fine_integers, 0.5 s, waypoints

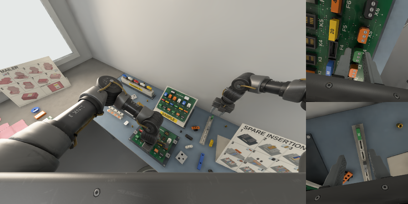R 513 -447 117, 1 0 -100, -53 -85 0, 45. L 304 11 49, 0 0 -100, -83 56 0, 24. Base. Head 0 52. Camera 126 0 738, 62 0 -79, 0 -100 0
51303,-44669,11723,-30173,8744,-115,4457,30434,1146,4949,14693,-27748,42,2358,0,0,0,11,9063

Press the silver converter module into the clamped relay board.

51296,-44679,11666,-30173,8742,-115,4458,30665,1477,8302,15059,-27552,13,2358,-1,0,-2,13,9063
